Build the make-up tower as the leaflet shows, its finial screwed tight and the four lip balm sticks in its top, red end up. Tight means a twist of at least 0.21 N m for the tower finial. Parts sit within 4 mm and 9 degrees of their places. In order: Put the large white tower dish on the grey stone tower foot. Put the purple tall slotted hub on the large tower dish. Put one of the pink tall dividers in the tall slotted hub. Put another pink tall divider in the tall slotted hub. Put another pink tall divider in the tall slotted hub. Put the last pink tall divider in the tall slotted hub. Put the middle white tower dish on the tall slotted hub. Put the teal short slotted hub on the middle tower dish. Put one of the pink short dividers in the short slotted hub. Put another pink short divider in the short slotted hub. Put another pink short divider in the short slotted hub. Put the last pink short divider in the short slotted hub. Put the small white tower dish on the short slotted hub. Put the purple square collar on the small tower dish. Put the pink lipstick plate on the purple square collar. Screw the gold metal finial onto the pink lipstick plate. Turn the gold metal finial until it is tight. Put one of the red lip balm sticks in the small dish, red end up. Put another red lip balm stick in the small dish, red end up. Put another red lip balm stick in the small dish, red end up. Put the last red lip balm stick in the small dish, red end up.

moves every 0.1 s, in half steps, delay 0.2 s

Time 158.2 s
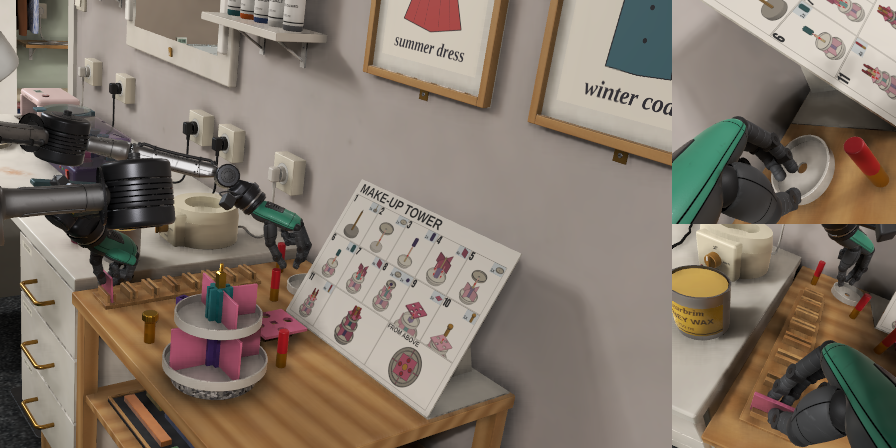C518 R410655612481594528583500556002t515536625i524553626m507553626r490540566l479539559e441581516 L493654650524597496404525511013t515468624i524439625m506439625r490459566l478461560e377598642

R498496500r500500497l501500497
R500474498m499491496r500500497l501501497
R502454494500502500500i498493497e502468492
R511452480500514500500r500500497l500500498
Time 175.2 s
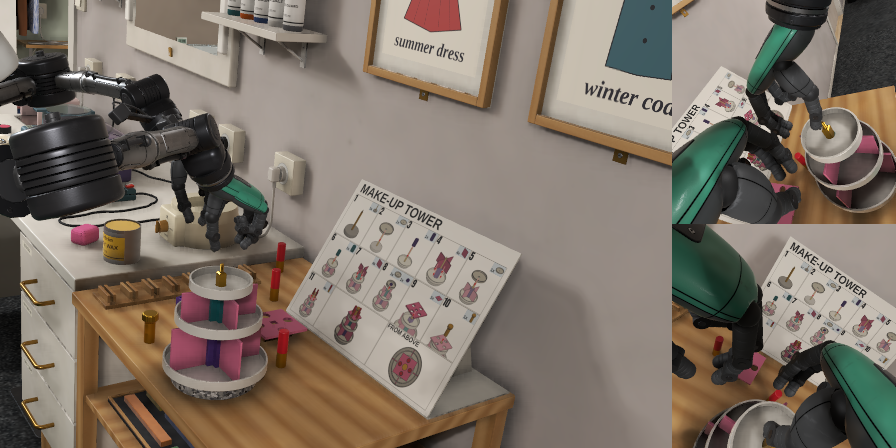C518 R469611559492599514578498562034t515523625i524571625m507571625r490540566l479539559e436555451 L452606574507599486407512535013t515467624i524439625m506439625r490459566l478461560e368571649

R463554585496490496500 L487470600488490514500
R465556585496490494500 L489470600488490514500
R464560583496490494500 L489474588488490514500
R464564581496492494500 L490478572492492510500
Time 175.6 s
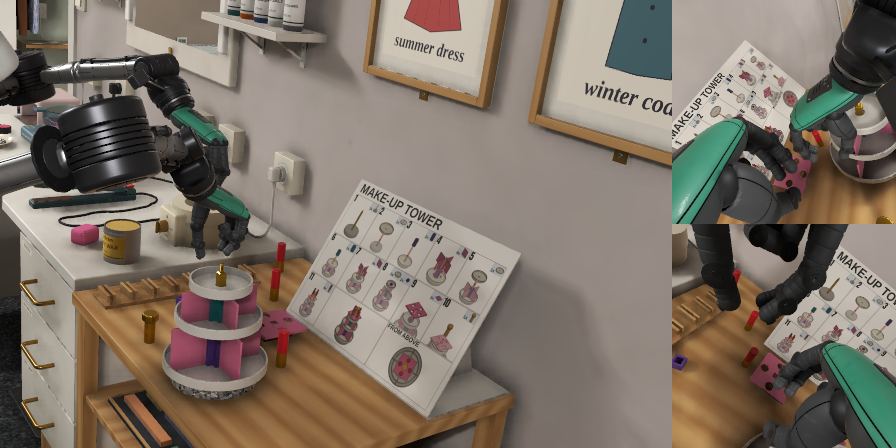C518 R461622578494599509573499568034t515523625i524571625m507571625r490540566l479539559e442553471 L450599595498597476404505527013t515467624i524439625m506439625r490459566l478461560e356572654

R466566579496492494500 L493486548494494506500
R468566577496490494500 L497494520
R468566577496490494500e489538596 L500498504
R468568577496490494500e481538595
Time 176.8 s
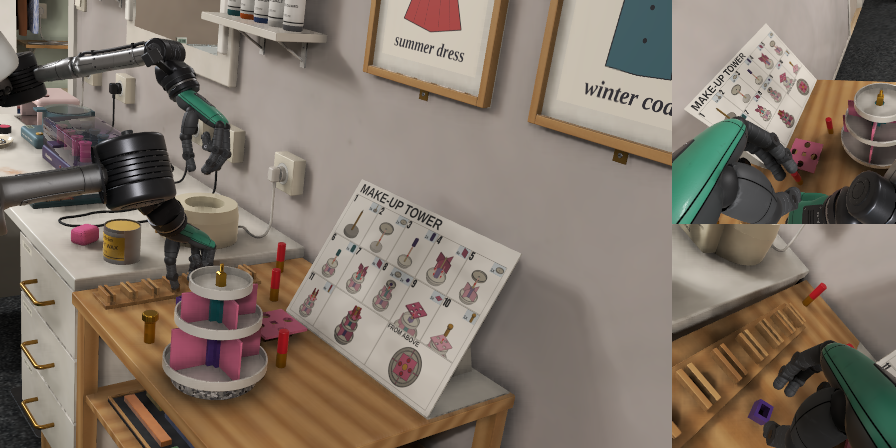C518 R445654615501600500562500579034t515523625i524571625m507571625r490540566l479539559e439573517 L448595609493595471402500522013t515467624i524439625m506439625r490459566l478461560e351574655

hold
R502498500
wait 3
R500514498
R500530498
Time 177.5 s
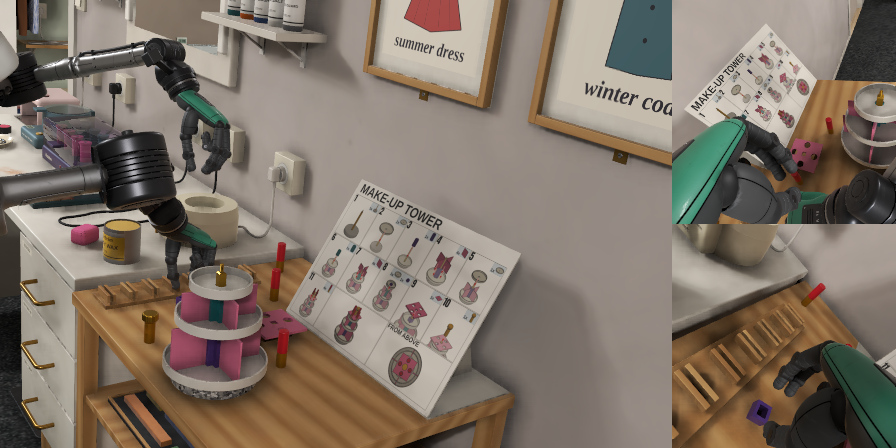C518 R446653615501600500562499579034t515523625i524571625m507571625r490540566l479539559e439573516 L448595609494595471402500522013t515467624i524439625m506439625r490459566l478461560e351574655

R500534500e504534500
R498530502e504540500
R500530500e502532498
R500526500
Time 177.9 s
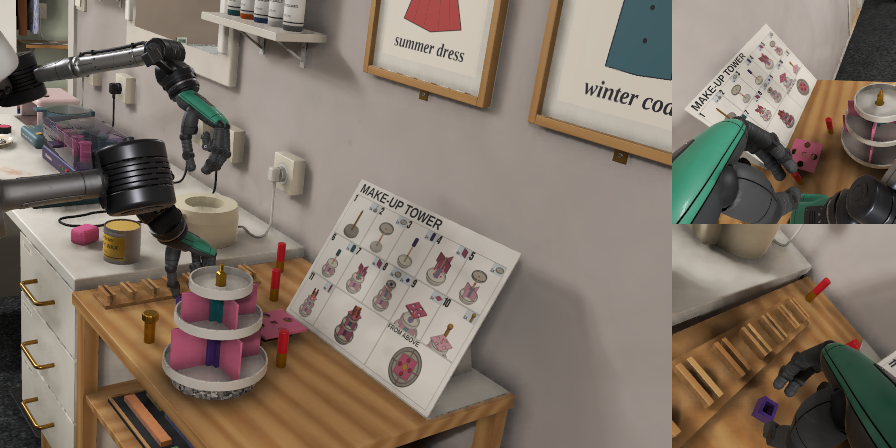C518 R446658615501600500562500579034t515523625i524571625m507571625r490540566l479539559e440577517 L448595609494595471402500522013t515467624i524439625m506439625r490459566l478461560e351574655

R498516500
hold
hold
hold
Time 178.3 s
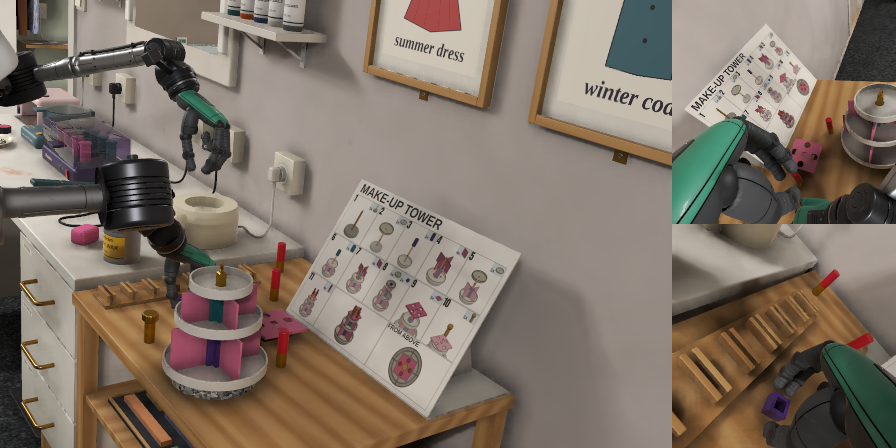C518 R446664615501600500562500579034t515523625i524571625m507571625r490540566l479539559e440582517 L448595609494595471402500522013t515467624i524439625m506439625r490459566l478461560e351574655

Rt500506500i500495500m500495500
hold
Rt500506500i500495500m500495500
Rt500505500i500494500m500495500
Rt500504500i500495500m500495500
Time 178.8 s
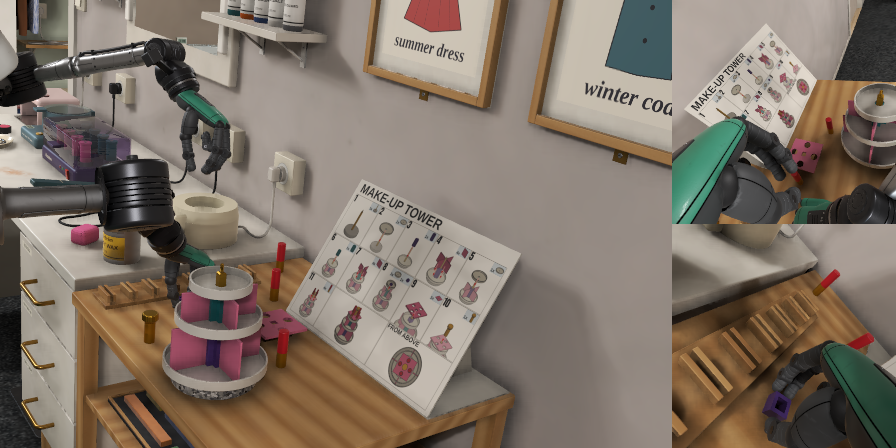C518 R446664615501600500562500579024t515528625i524567625m506567625r490540566l479539559e440582517 L448595609494595471402500522013t515467624i524439625m506439625r490459566l478461560e351574655

Rt500504500i500494500m500495500
Rt500504499i499498499m500498499
Rt501511497i499496498m500496498r500500498l500501499
Rt502517494i498493497m499494496r500500497l501500497
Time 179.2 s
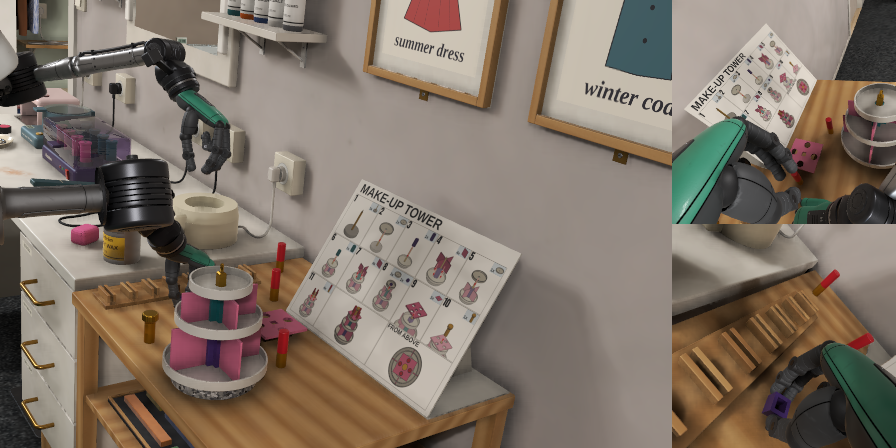C518 R446664615501600500562499579018t515529625i524562626m507563626r490540566l479539559e440582517 L448595609494595471402500522013t515467624i524439625m506439625r490459566l478461560e351574655

Rt502518494i499492498m499492497
R500486498i499491497r500500497l501501497
R502462494i499490497r500500497l501500497
R507442478500502500500l500500498
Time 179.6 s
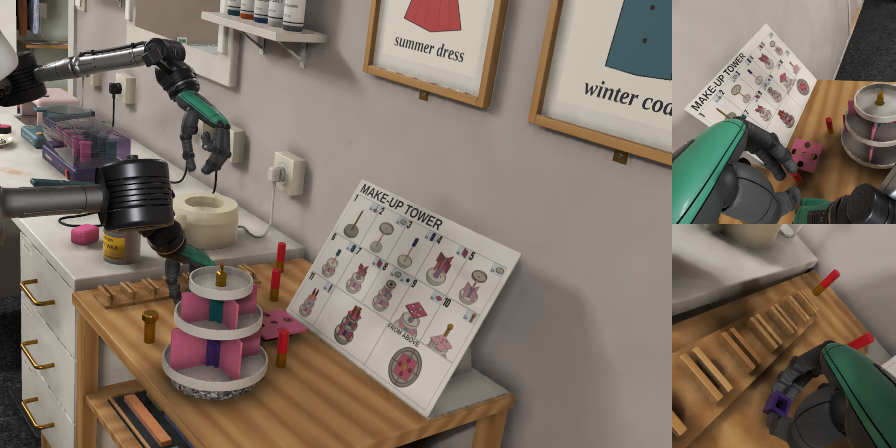C518 R446664615501600500562500579016t515532624i524563626m506563625r490540563l479539557e440582517 L448595609493595471402500522013t515467624i524439625m506439625r490459566l478461560e351574655

R517434453500508500500r500500497l500500498
R524432433500510500500
R528428425500512500500r500501497l500501498
R528426423500512502500
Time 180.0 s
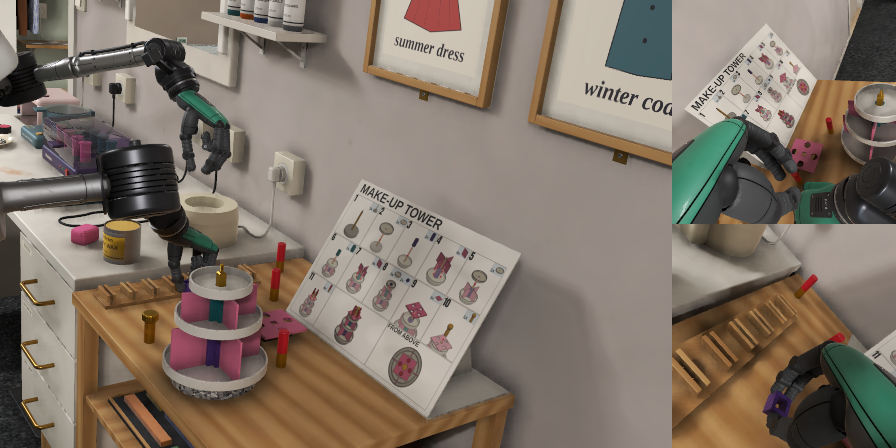C518 R448652608501600500565499576016t515532624i524562625m506563625r490540560l479540554e442575511 L448595609494595471402500522013t515467624i524439625m506439625r490459566l478461560e351574655

R528428421498512502500
R528428421498512500500r500501498l500501499
R528426421498512500500
R528426421498512500500
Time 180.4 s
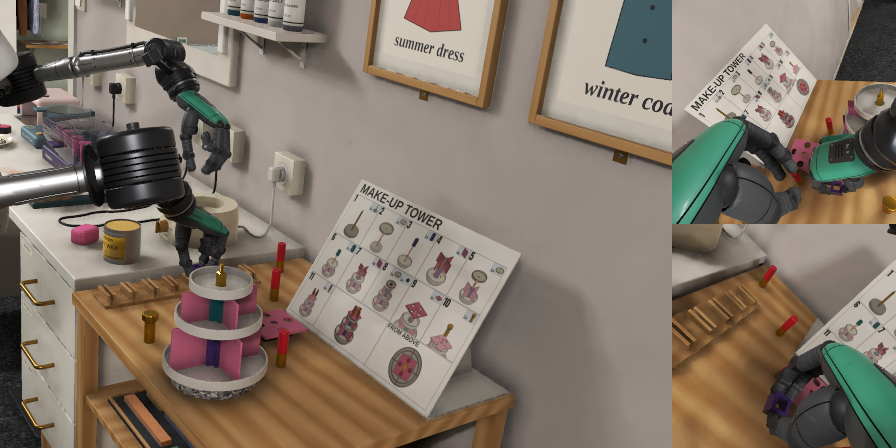C518 R454636592501600501571499570016t515532624i524562625m506563625r490541558l479540552e446565494 L448595609494595471402500522013t515467624i524439625m506439625r490459566l478461560e351574655

R528428421498512502500r499501499l500501499e486464422
R530432419498512502500
R531438415500512500500
R531444409500512500500
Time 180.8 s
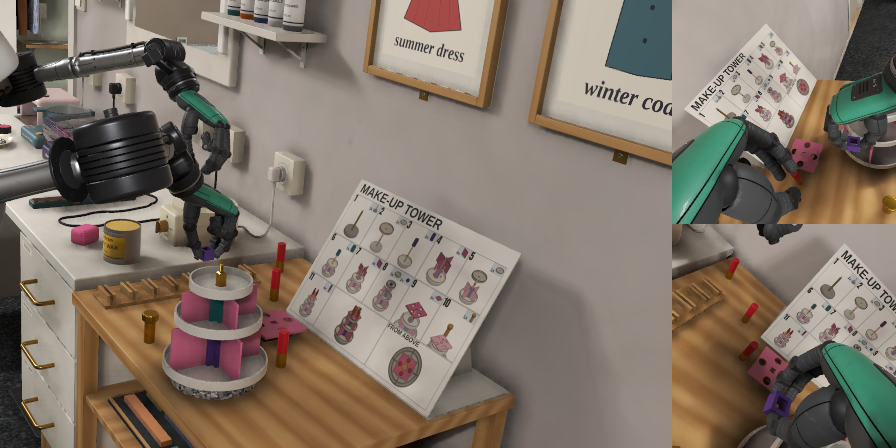C518 R460621575501600501577499564016t515532624i524562625m506563625r490542556l478542551e444558476 L448595609493595471402500522013t515467624i524439625m506439625r490459566l478461560e351574655

R533452405498512500500
R530470417498512502500
R522496439498508502500
R515510464498504500500
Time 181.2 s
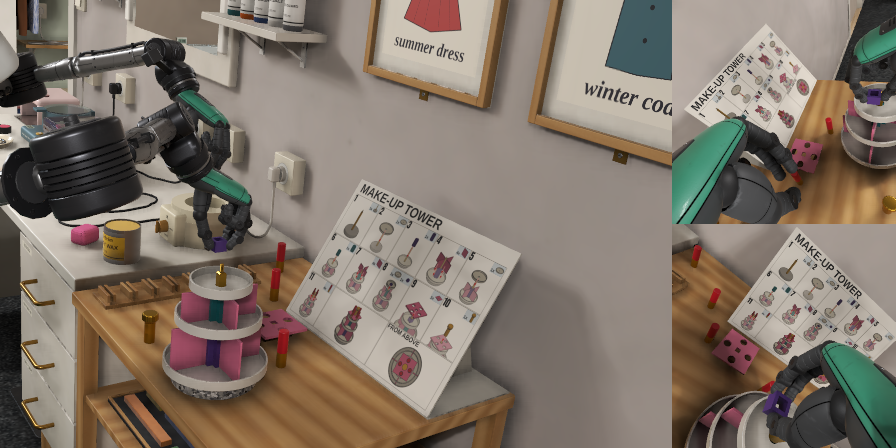C518 R466610556501600501582498557016t515532624i524562625m506563625r490542556l478542551e439556458 L448595609494595471402500522013t515467624i524439625m506439625r490459566l478461560e351574655

R508508484e494498488
Re496492496
hold
R498500500
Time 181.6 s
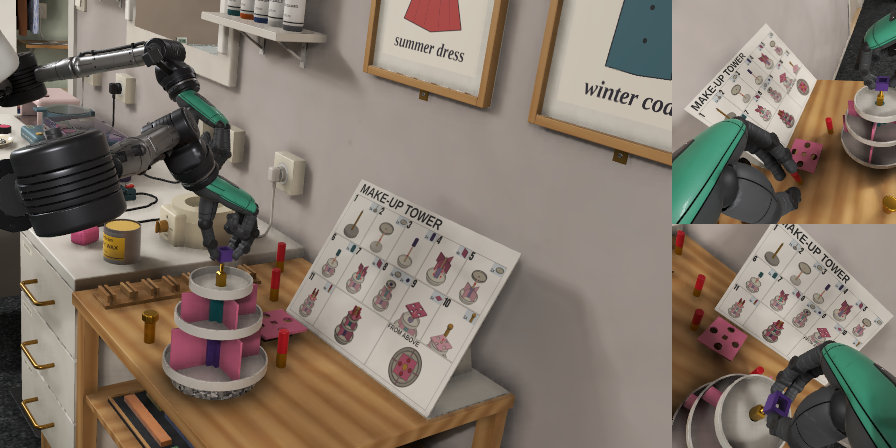C518 R469611549501600501584499554016t515532624i524562625m506563625r490542556l478542551e437558450 L448595609493595471402500522013t515467624i524439625m506439625r490459566l478461560e351574655

Rt500516495m500491496r500501500
hold
hold
R498498500
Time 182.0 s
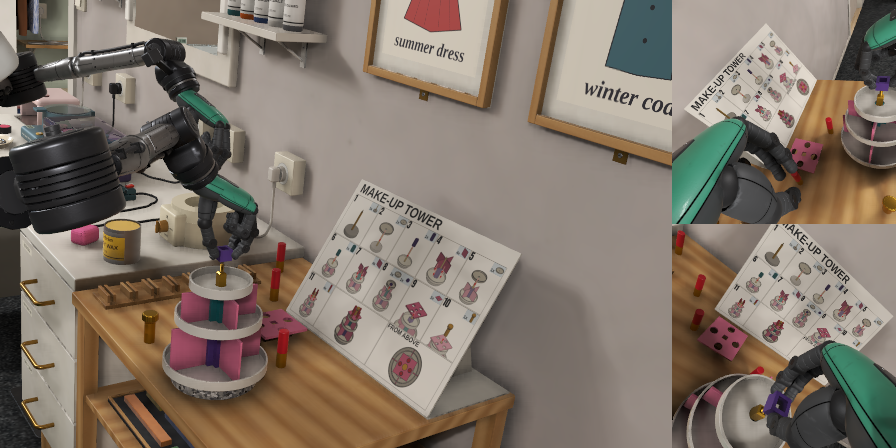C518 R469611549501600500584499554016t515532624i524562625m506563625r490543556l478542551e437557450 L448595609493595471402500522013t515467624i524439625m506439625r490459566l478461560e351574655

hold
hold
hold
R500506500500504500500
R498512500500506498500
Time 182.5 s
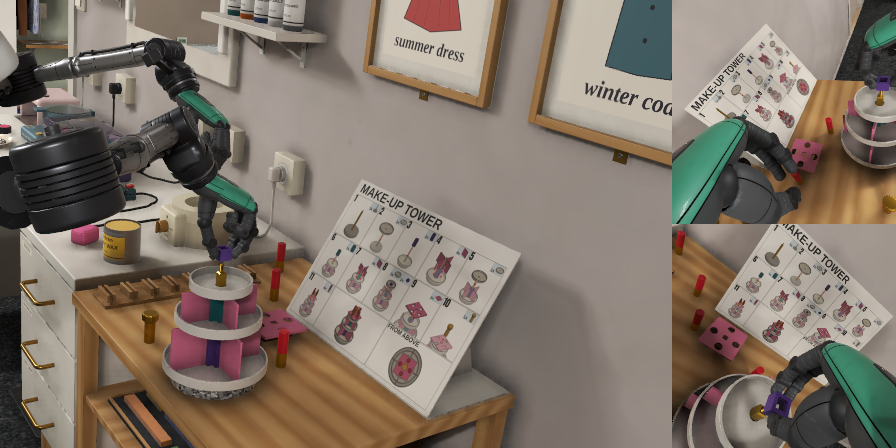C518 R469611549501600500584499554016t514531624i524562625m507563625r490543556l478542551e437557450 L448595609494595471402500522013t515467624i524439625m506439625r490459566l478461560e351574655

R498516500500506498500t502517495
R498518500
R500522500500502500500
R500522500
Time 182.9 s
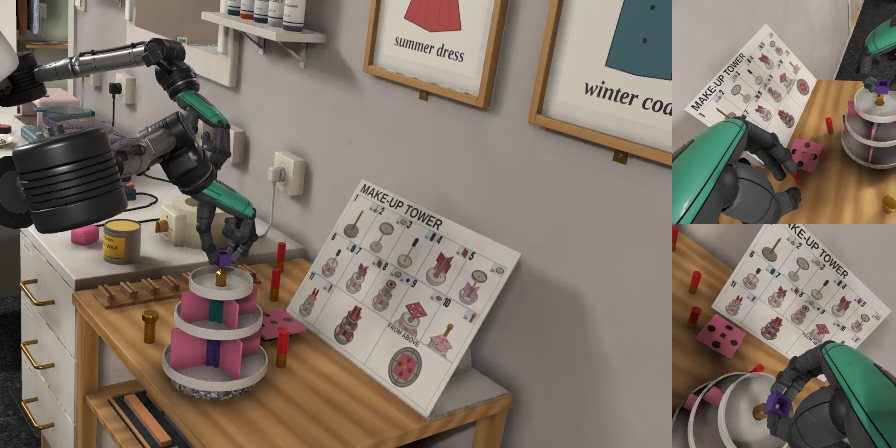C518 R468613549502600500586498551016t514531624i524562625m507563625r490543556l478542551e437558451 L448595609494595471402500522013t515467624i524439625m506439625r490459566l478461560e351574655

R500522500
R500524500
R498524500
R498522498
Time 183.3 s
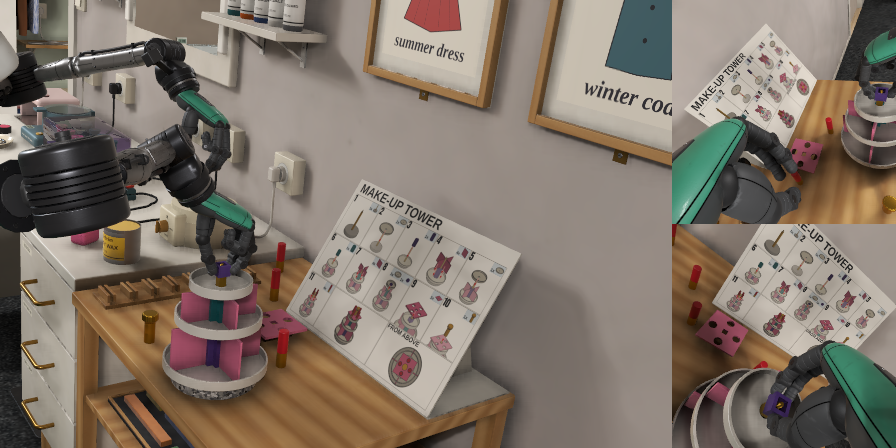C518 R469618549502600500586498551016t514531624i524562625m507562625r490543556l478542551e438559451 L448595609494595471402500522013t515467624i524439625m506439625r490459566l478461560e351574655

hold
R498504500
hold
hold
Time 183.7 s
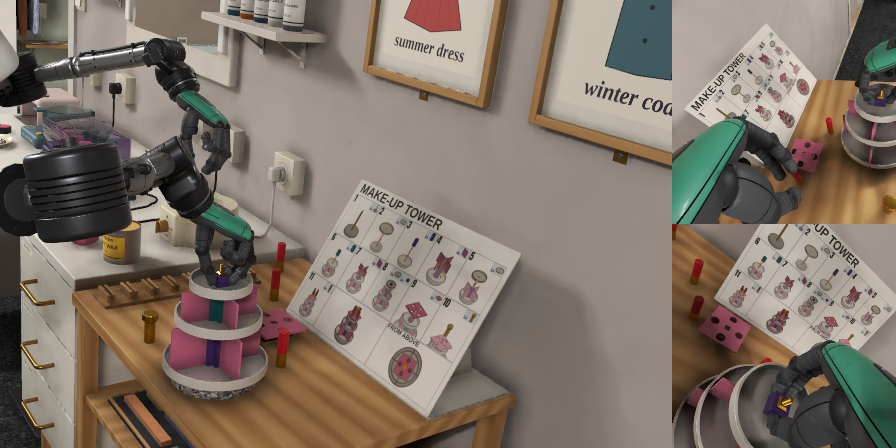C518 R468622549502600500586498551016t514531624i524562625m507563625r490543556l478542551e439561452 L448595609494595471402500522013t515467624i524439625m506439625r490459566l478461560e351574655

Rt502513496i499493498m499493497 L516524492504490502500t500504500i500496500m500496500
Rt501504499i500498499m500498499 L536550485508478502500t500510500i500491500m500491500
R500502498t500499500i500501500m500501500 L549568479512472504500t500514500i500486500m500486500e538496489
Rt500499500i500501500 L555576476512468502500t500517500i500483500m500483500e546492485
Rt500498500i500502500m500501500 L559580474514466502500t500518500i500482500m500482500e553496480
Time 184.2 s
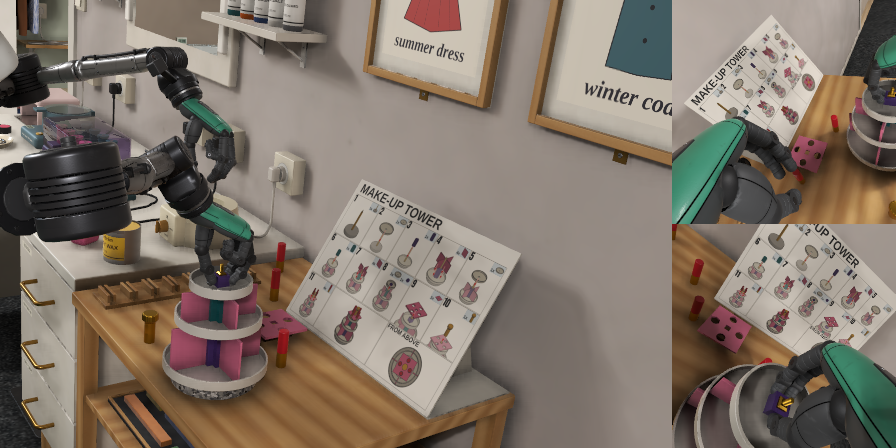C518 R468622549502600500586498551017t514531624i524562625m506563625r490543556l478542551e439561452 L452601607495596473401499514020t515471624i524436625m506435625r490459566l478461560e354574655

Rt500498500i500502500m500502500 L559582474514464502500t500518500i500482500m500482500e565508474
Rt500493500i500505500m500505500r500499501l500499501 L561580474514464502500t500518500i500483500m500483500e569508468
R500494500t501492500i500505500m500506500r500500503 L559582474514464502500t500518499i500485500m500483500e575512460
R500468500m500503500r500498506l501498505 L559582476514464502500t500514499i500490500m500486500e577512452
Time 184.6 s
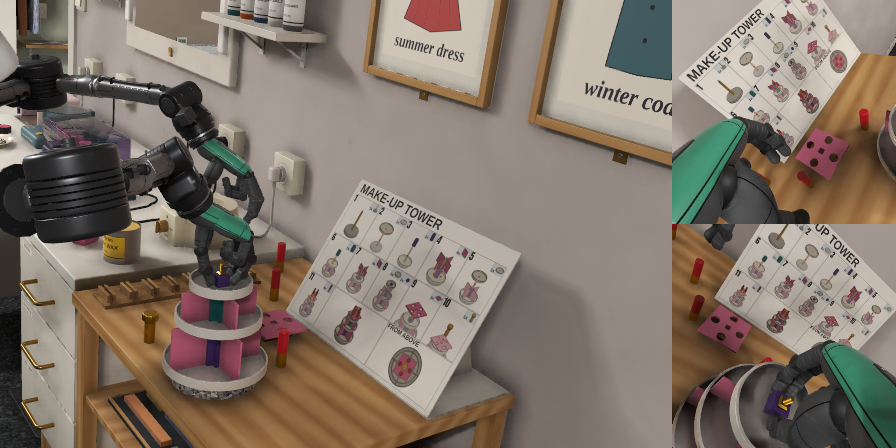C518 R468622549502600500586499551021t514529624i524565625m507565625r490543556l478542551e439561452 L464617602498598481401496490064t515492624i524413625m506413625r490459566l478461560e366574650

R502440496502500500500t501497500r500499503l501499503 L559584476514464502500i500494500e580518442
R513428478504502502500t500501500i499500500r500498506l501499506 L561580474514464500500i500496499e580524432
R525434453508502506500r500499505 L559580474514466500500e574530426
R540448429512502508500l500499504 L549568479512470500500
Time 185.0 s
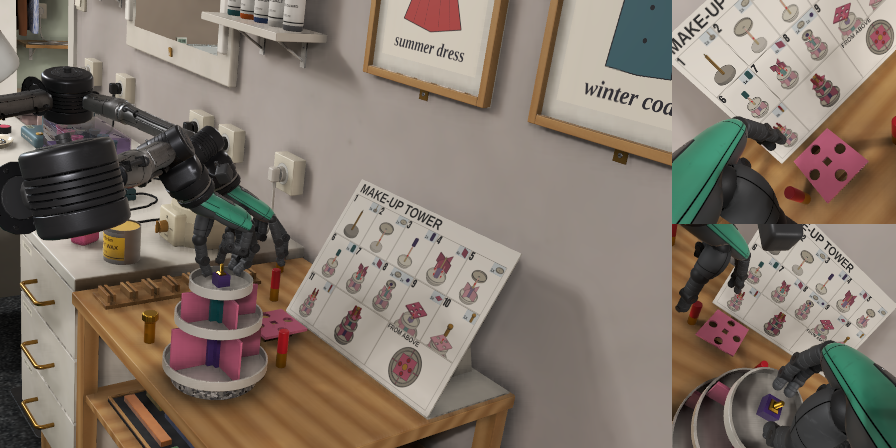C518 R469616549502600501586498551033t515522624i524570625m507570625r490541561l478540555e437559451 L477635597499600490407495464096t515511623i524397625m506395625r490459566l478461560e382577640

R549462410514502510500 L538552483510476500500
R553466404516504510500 L522528491506486500500
R551468404516504512500
R549468404516504512500 L500500502
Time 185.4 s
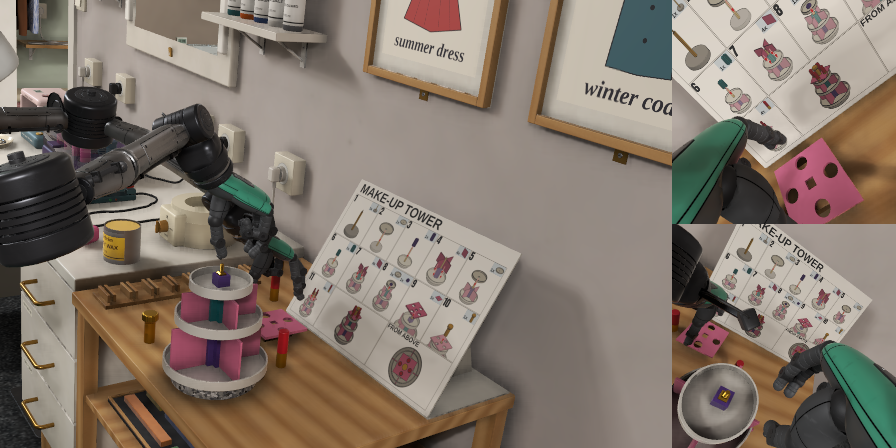C518 R476604535497600509587499549031t515523624i523569625m507570625r490540566l478539559e430563437 L487650593499600498416498445096t515512623i524397625m506394625r490459566l478461560e395583625

R549470406516502510500
R544474421512502508500
R534482439508502508500
R519488467506502504500
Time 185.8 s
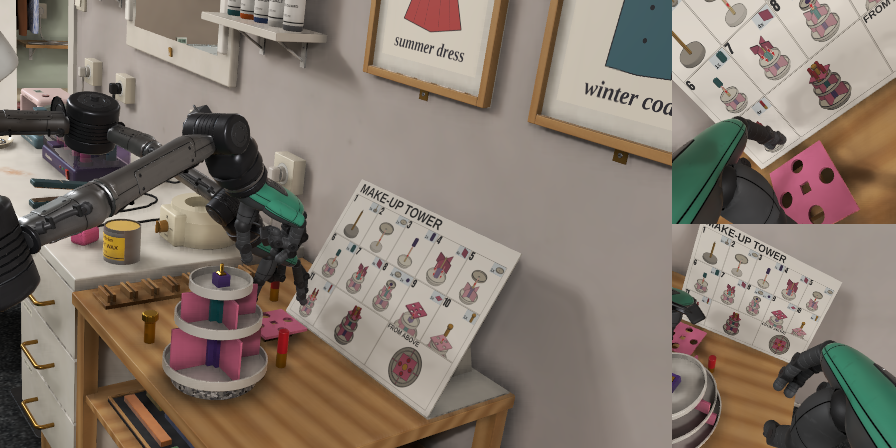C518 R486598515490597522588499547031t515523624i523569625m507570625r490540566l478539559e421572426 L488651593499600499418499443096t515512623i524398625m506394625r490459566l478461560e396584623

hold
R500498500
hold
hold
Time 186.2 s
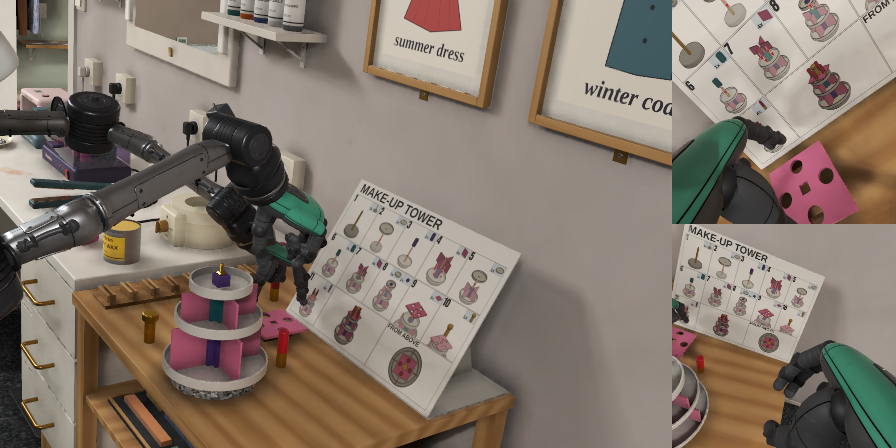C518 R491595506487595527589500546031t515523624i523569625m507570625r490540566l478539559e419574424 L488652593499600499418499443096t515512623i524398625m506394625r490459566l478461560e397584623

hold
L500502500
L500520500
L498538500
L498546502
L500540502
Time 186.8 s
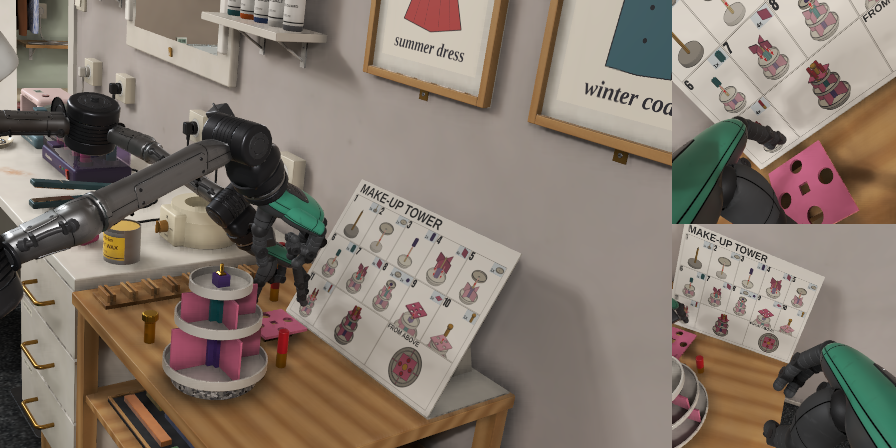C518 R491595507487596526589500546031t515523624i523569625m507570625r490540566l478539559e419574424 L489653593500600499418499443096t515512623i524398625m506394625r490459566l478461560e397585623

L500526500
hold
hold
hold
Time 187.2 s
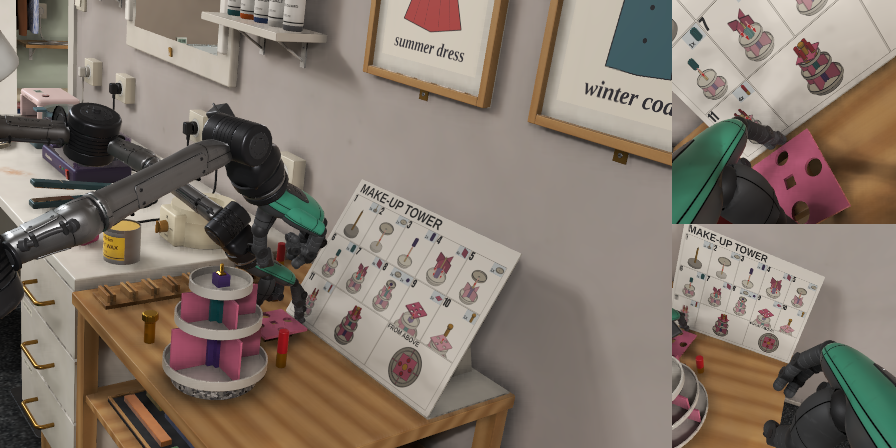C518 R491595507487596526589500546031t515523624i523569625m507570625r490540566l478539559e419574424 L488661593499600499418499443096t515512623i524398625m506394625r490459566l478461560e397589622

hold
Lt500494501i500501500m500503500
Lt500491501i500503500m500505500
Li500502500m500506500
Lt500499500i500496499m500506500
Li500494498m500506500
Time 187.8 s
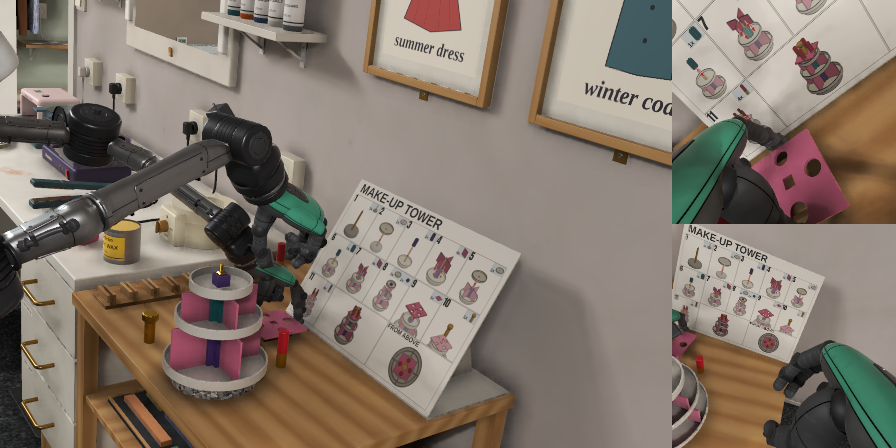C518 R491595507487596526589500546031t515523624i523569625m507570625r490540566l478539559e419574424 L488661593499600499418499443093t515507624i523401626m506397625r490459566l478461560e397589622

Lm500506500
Lm500501500
Lt500492502i500499500m500501501
Lt500487502i500501500m500503500r500500497l501500498
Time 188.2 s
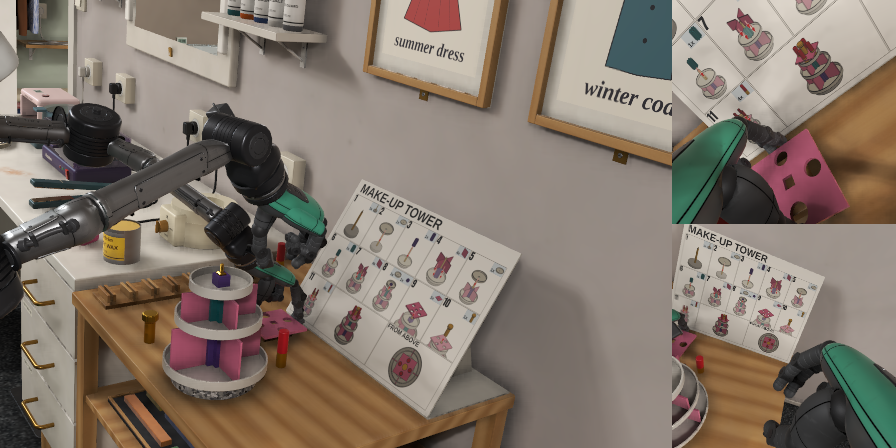C518 R491595507487596526589500546031t515523624i523569625m507570625r490540566l478539559e419574424 L488661593499600499418499443091t515507624i523399626m506403625r490459566l478461560e397589622

Lt500489501m500504500
L498494500t499493501m500506500r500500497l501499497
L498474498m500508501r500500497l501500497e500480502
L498450494l501500497
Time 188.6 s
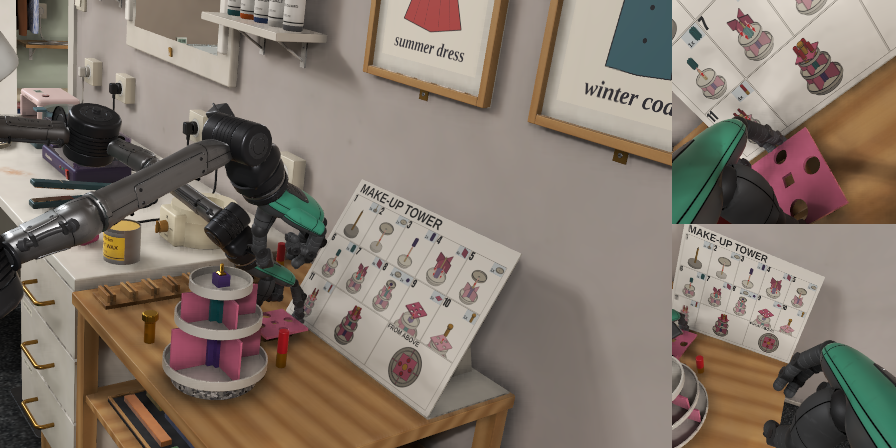C518 R491595507487596526589500546031t515523624i523569625m507570625r490540566l478539559e419574424 L488661593499600499418499443087t516502625i523399626m506401625r490459564l479461558e397589622

L489426480m500507500r500500497l500500498
L483414464m500506500r500500497l500500498
L479406457e500452500
Re498494500 L479404453500502502500r500499498l500499498e500448494
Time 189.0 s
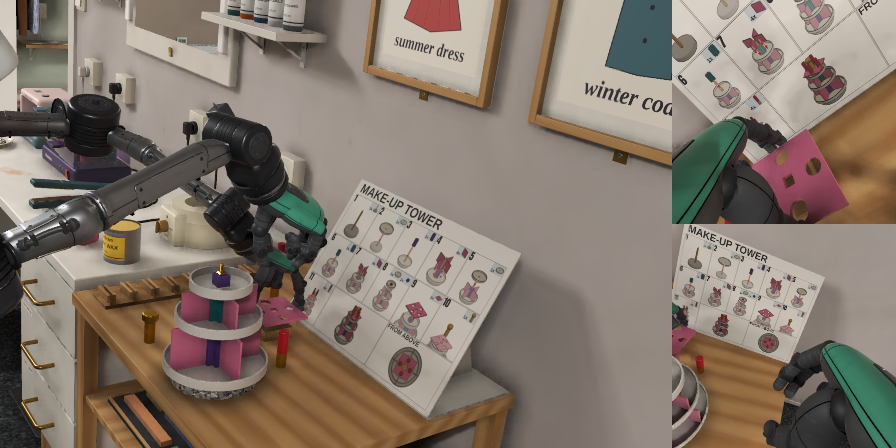C518 R491595507487596526589500546031t515523624i523569625m507570625r490540566l478539559e419573424 L487652591500600499418499443087t515503625i523400626m506402626r490460561l479461555e396584623

L477404453e500452492
L477402451e500454488
L474406449500502502500r499499499l500499499e502458484
L474408443e503458478
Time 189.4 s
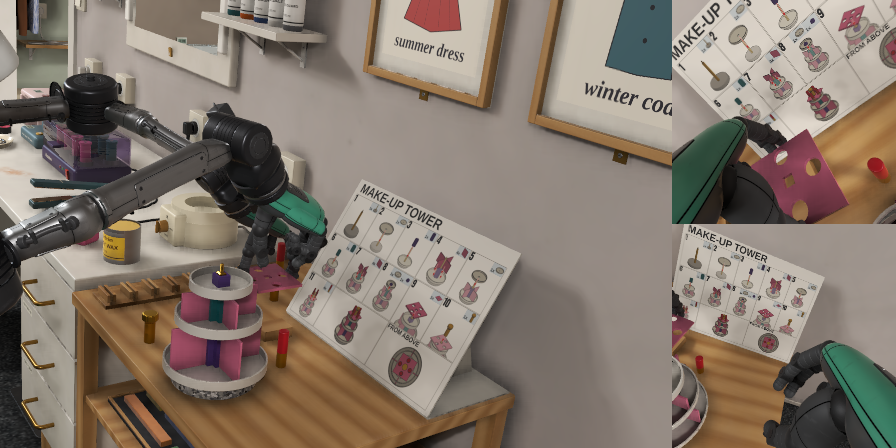C518 R491595507487596526589500546031t515523624i523569625m507570625r490540566l478539559e419573424 L483632581500600499417499444087t515503625i523400626m506402626r490459558l479460553e396574623

L468428431500502500500e505464474
L460448417500502500500e511468464
L455472409e515478458
L457490407500502502500e517488455
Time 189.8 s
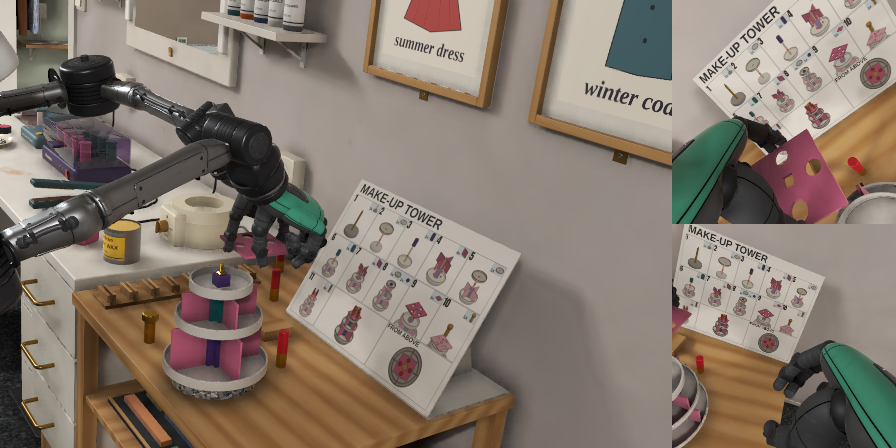C518 R491595507487596526589500546031t515523624i523569625m507570625r490540566l478539559e419573424 L477613569500600499417499445087t515503625i523400626m506402626r490458557l478459552e397565618

L466512429e515498464
L479524455
L491516478
L496508494
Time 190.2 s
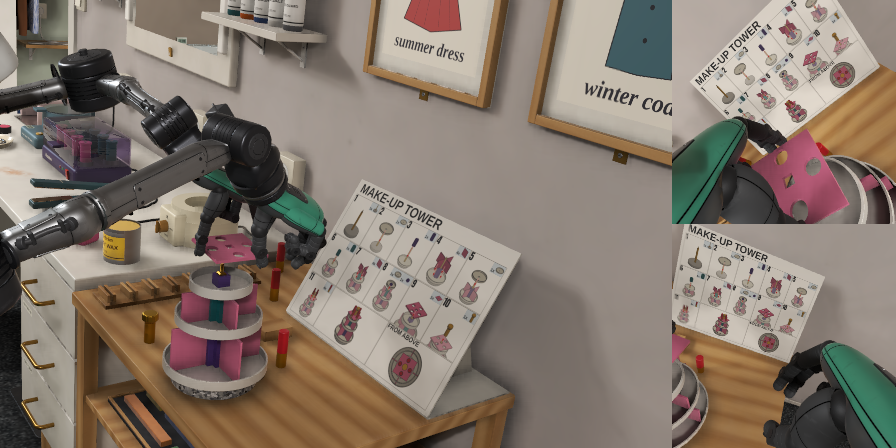C518 R491595506487596526589500546031t515523624i523569625m507570625r490540566l478539559e419573424 L468611551499600500416499446087t515503625i523400626m506402626r490458557l478459552e400562610

hold
hold
L498502500498502498500
L498506502496502496500
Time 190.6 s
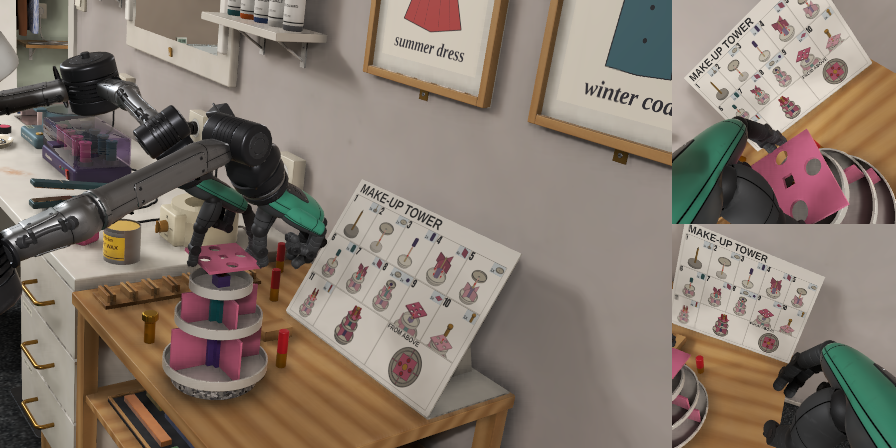C518 R491595507487596526589500546031t515523624i523569625m507570625r490540566l478539559e419573424 L467613549499600500416499446087t515503625i523400626m506402626r490458557l478459552e401563608

L498508502494500494500
L498510504494500494500
L498514502
L498518500
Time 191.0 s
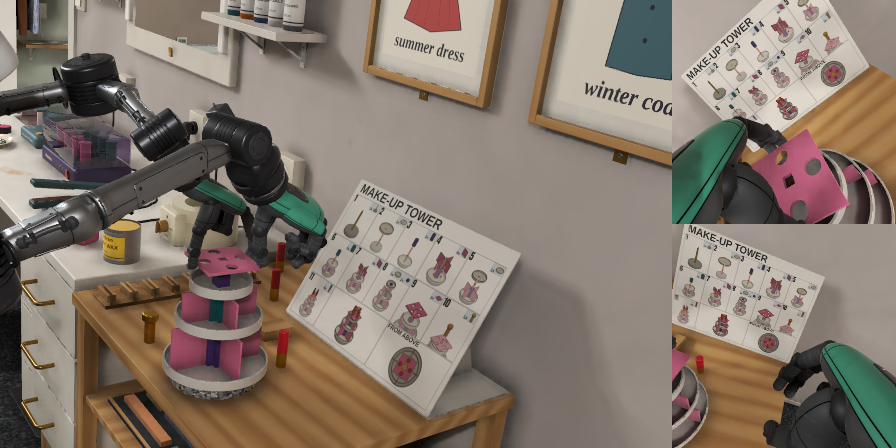C518 R491595507487596526589500546031t515523624i523569625m507570625r490540566l478539559e419573424 L466615549502600496416500446087t515503625i523400626m506402626r490458557l478459552e400564610

L498520500
L500520500
L500512500
hold
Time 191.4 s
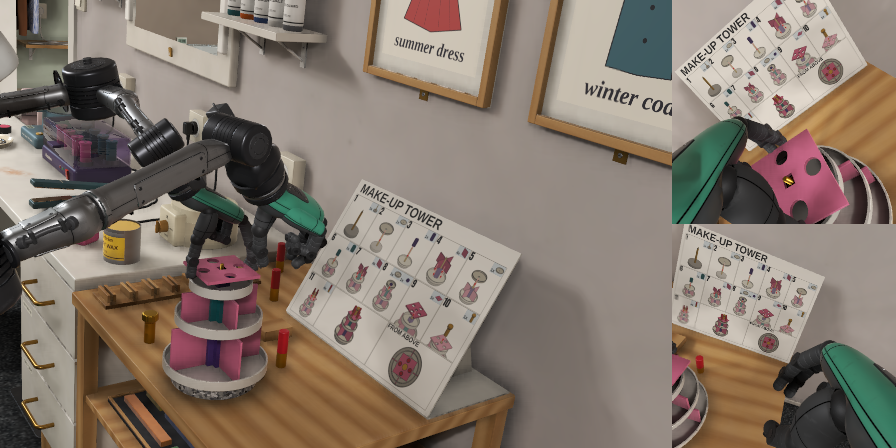C518 R491595506487596526589500546031t515523624i523569625m507570625r490540566l478539559e419573424 L466619549503600496415500447087t515503625i523400626m506402626r490458557l478459552e400566612

hold
Rt500496500i500505500m500505500 Lt500497500m500503500
Lt500501500m500501500
Li500499500m500499500
Lt500502500i500498499m500498500
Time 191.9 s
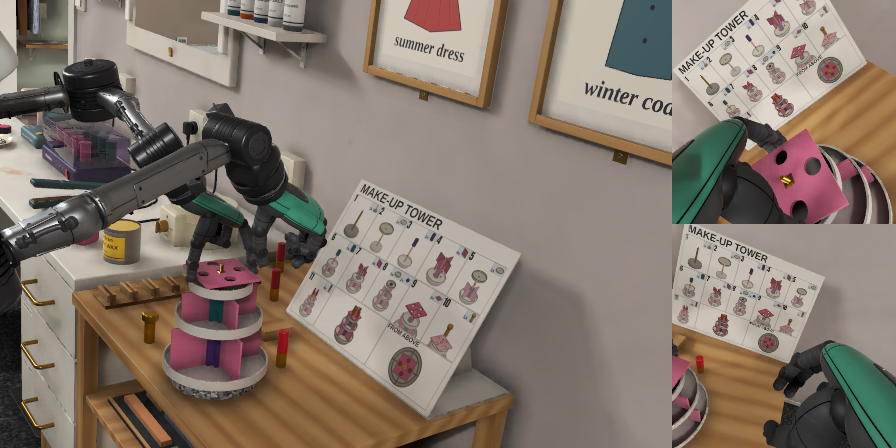C518 R491595507487596526589500546033t515523624i523570625m507571625r490540566l478539559e419573424 L466620549503600495415500447087t515503625i523400626m506402625r490458557l478459552e400567612

Lt500502500i500497499m500498500
Lt500502500i500497499m500497500
Lt500503500i500498500m500496500r500500502l500500502
Lm500497500r500501504l501502503
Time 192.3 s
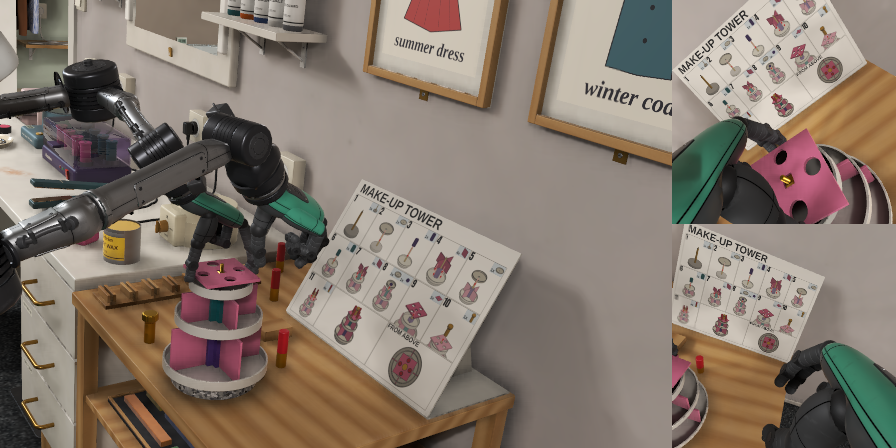C518 R491595507487596526589500546040t515520624i523574625m507575625r490540566l478539559e419573424 L466620549503600495415500447092t515506625i523398625m506400625r490458557l478459552e400567612

Lt500502499l501502505
Ll500500503
L500484500r500500502l500500503
L500458500t500501500r500500502l500500503
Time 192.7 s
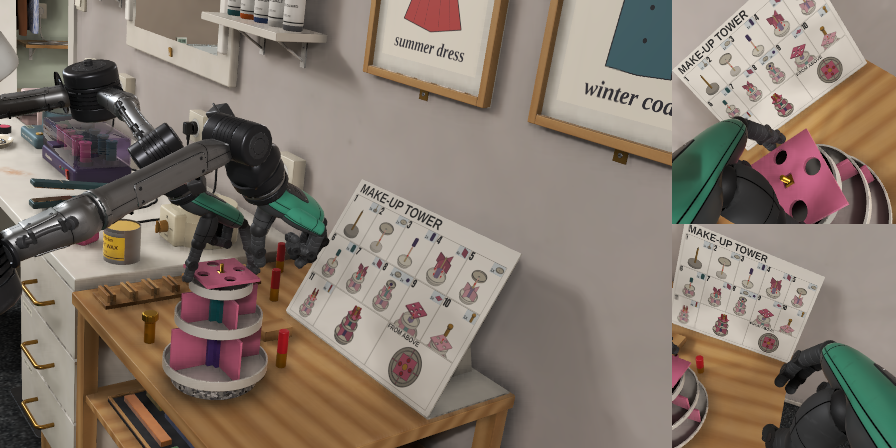C518 R491595507487596526589500546040t515520624i523574625m507575625r490540566l478539559e419573424 L466620549503600495415500447096t515509624i523396625m506396625r490459561l479461555e400567612

R488500512498496500500 L503448518500504498500l500500502
R469500537498490498500 L509462548502514500500r500500502l500500502e477484539
R450500564496484494500 L516486574502524500500r500500502l501500501e466498563
R438500580494480494500 L521506591500530500500e460516575
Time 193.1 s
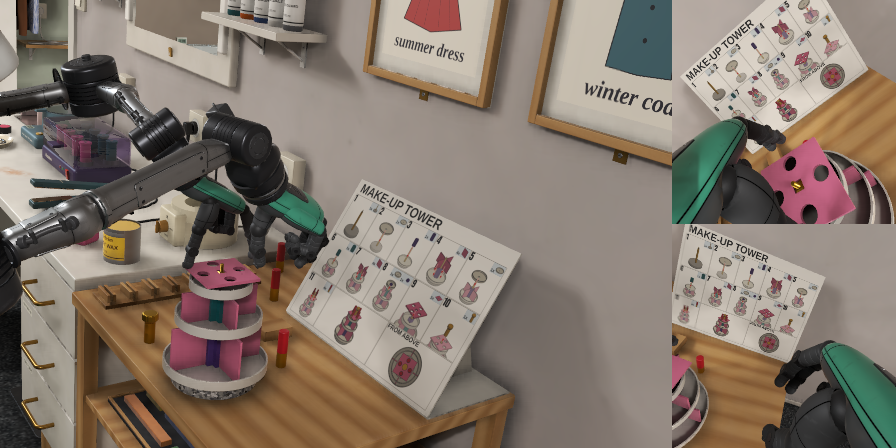C518 R490595507487596526589500547040t515520624i523574625m507575625r490540566l478539559e419573424 L467613550503600496415500448096t515510624i523396625m506396625r490459563l478461558e399564613

R433500586494478494500 L523518599500532500500r500500501e456524575
R433504586496478494500 L523524599502534500500r500501501e454528569
R432506584496478492500 L523524595502534500500e456528559
R430516584496478494500 L521528595502532500500e456530553
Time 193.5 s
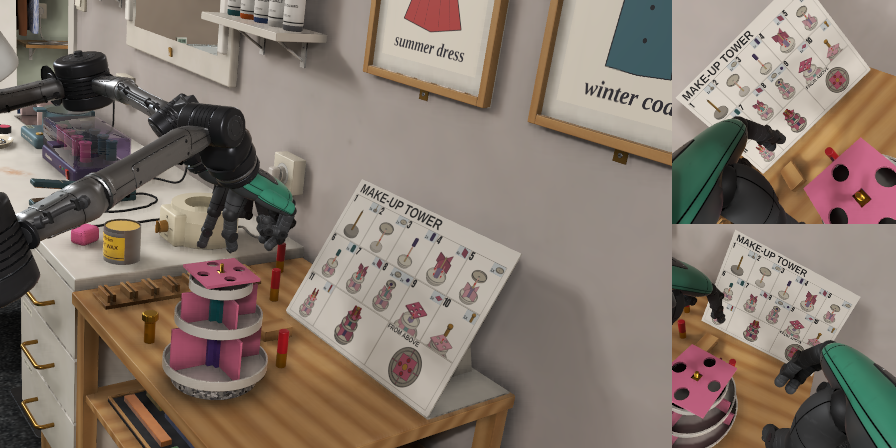C518 R478596523487597520581499558040t515520624i523574625m507575625r490540566l478539559e423570427 L471613568502600496406500466096t515510624i523396625m506396625r490459565l479461559e391566628

R432524582496476494500 L521532595502532500500e459532545
R436532582496476494500 L523536593502532500500e467532535
R438544578494476492500e532476553 L523540593502532500500e473532527
R440554574494474492500e532478557 L521544591502532500500
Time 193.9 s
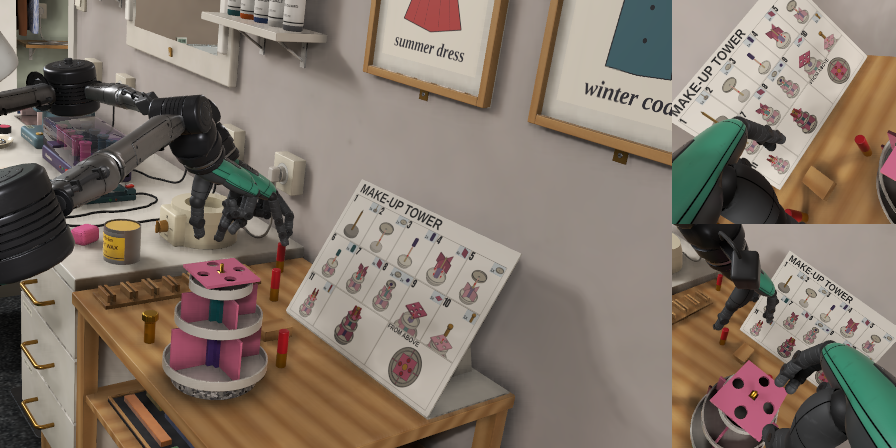C518 R464599541489598515570497571040t515520624i523574625m507575625r490540566l478539559e429564435 L476619588501600497400501490096t515510624i523396625m506396625r490460566l479461560e382573639

R444560568496474492500 L521544589502534500500
R448570564496476494500 L519548587502534500500
R452576557496476494500 L521550587502532498500
R458582553496476494500 L521550587502532498500
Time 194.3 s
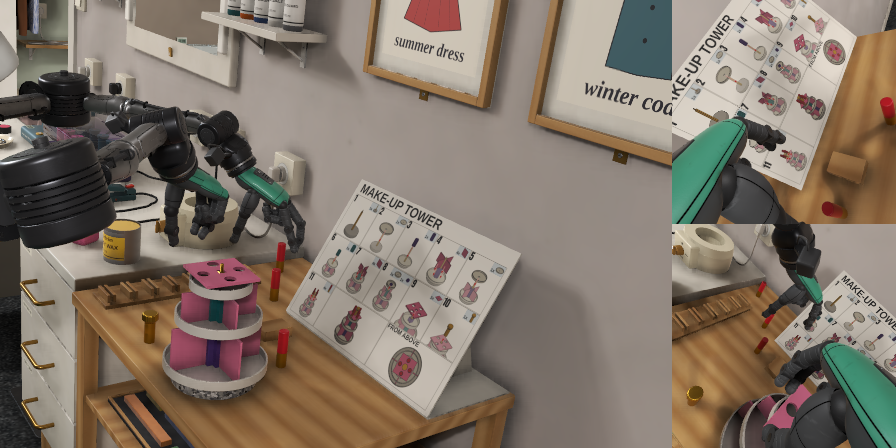C518 R452610557493599508555497583040t515520624i523574625m507575625r490540566l478539559e436560448 L481628608500600498401500515096t515510624i523396625m506396625r490460566l479461560e378580643

R461588547496478494500e528516567 L518544577502530500500
R463592543496478492500 L514536562502524500500
R469584537498480492500 L507524540502516500500
R475570531498484494500 L503510518502508500500
